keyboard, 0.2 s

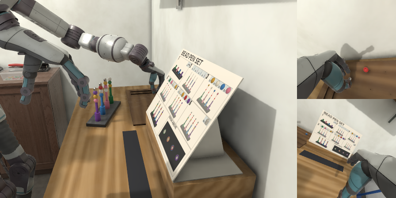R -226 192 499, 0 100 0, 100 0 -1, 119, tips 21 -14 152, 30 130 154, 6 130 155. L 44 430 1231, 0 100 1, -71 1 -70, 21, tips 22 -37 153, 33 -78 154, 9 -79 154. Base. Camera 482, 0 37 93, 100 1 0

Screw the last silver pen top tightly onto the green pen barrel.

L> f12 z3 thumb 0 4 0 index 0 -3 0 middle 1 -3 0
